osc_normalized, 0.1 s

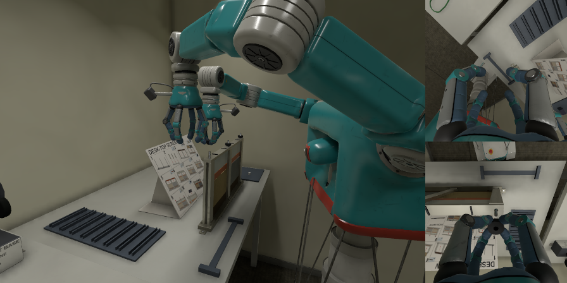R 475 -55 325, 0 0 -100, 83 56 0, 21, tips 0 -17 122, 16 0 122, 0 17 122, -18 0 122. L 499 152 373, 0 0 -100, 99 -11 0, 50, tips 0 32 123, 32 0 123, 0 -32 123, -32 0 123. Base. Camera 335 708 477, 16 -97 -19, -98 -17 3

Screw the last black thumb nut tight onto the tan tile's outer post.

[-0.001, 0.003, -0.033, 0.000, 0.000, 0.000, 0.91, 0.000, 0.000, 0.000, 0.000, 0.000, 0.000, -0.006, 0.000, 0.001, 0.000, 0.000, 0.000, 0.000, 0.000, 0.000, 0.000, 0.000, 0.000, 0.21, 0.000, 0.000, 0.000, 0.000, 0.000, 0.000, 0.000, 0.000, 0.000, 0.000, 0.000, 0.000, 0.000, 0.000, 0.000]
